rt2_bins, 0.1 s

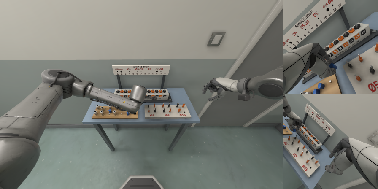R 510 -359 230, 19 7 -98, 92 34 21, 17, tips 15 28 134, 17 73 135, 7 47 80, -11 44 72. L 616 1 70, 8 0 -100, -100 -1 -8, 6, tips 16 -34 134, 17 -65 135, 7 -48 70, -11 -45 62. Base. Head 0 43. Camera 138 -3 594, 72 0 -69, 0 -100 0

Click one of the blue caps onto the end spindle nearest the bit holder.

0 128 128 128 128 128 128 213 128 128 128 128 128 128 128 128 128 128 128 128 137 113 132 128 126 128 255 128 128 128 128 128 128 128 127 127 128 127 128 128 128 128 128 128
